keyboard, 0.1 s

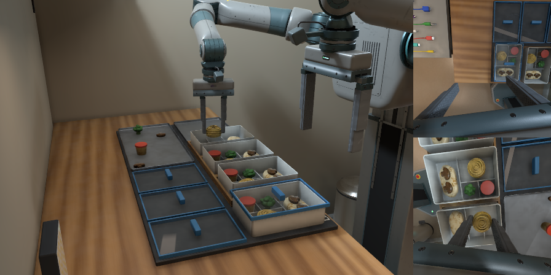R 16 456 1280, 0 100 0, -100 0 -4, 50. L 236 284 760, 0 100 0, -44 0 90, 128. Base. Camera 1399, -1 35 93, 100 2 0

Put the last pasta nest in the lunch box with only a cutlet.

R> f12 s1 x1
